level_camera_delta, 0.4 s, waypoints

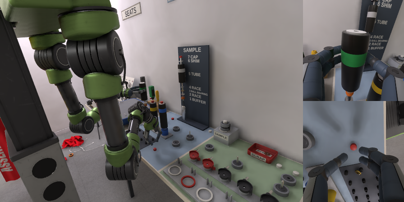R -54 558 833, 0 100 0, -89 0 -45, 23, tips 0 -21 145, 12 20 147, -12 19 147. L -104 324 1155, 93 1 37, 37 1 -93, 41, tips 0 30 145, 12 -29 146, -12 -29 146. Base. Camera 624, -4 34 94, 99 12 0

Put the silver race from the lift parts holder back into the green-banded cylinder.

R500542499500500500494t500503500i500497500m500498500 L502542500500500500485t500461482i500532488m500532488 B500500500
